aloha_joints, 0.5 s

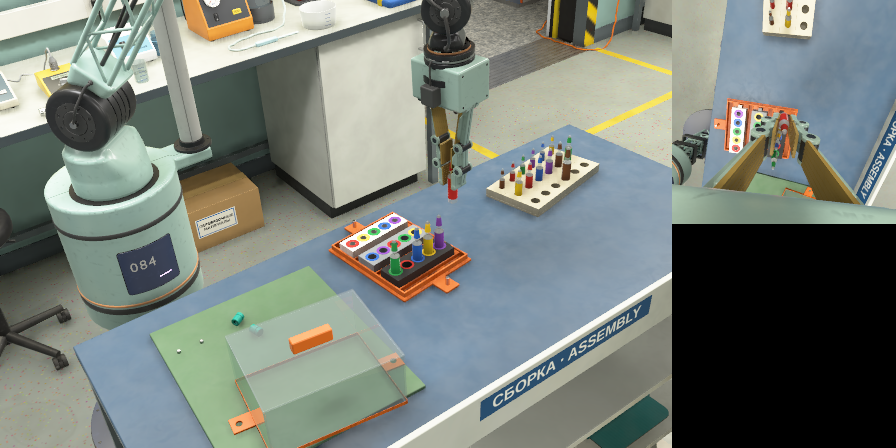R joints -45 32 106 1 41 -53, 554 521 190, 1 2 -100, 99 12 1, 18. Torso joints 146. Base. Camera 1498 -285 930, -72 41 -56, 54 83 -9
[-0.778, 0.565, 1.848, 0.019, 0.710, -0.929, 0.10, 0.146, 0.000, 0.000, 0.000]

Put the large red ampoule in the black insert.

[-0.656, 0.506, 1.997, 0.002, 0.637, -1.018, 0.08, 0.146, 0.000, 0.000, 0.000]
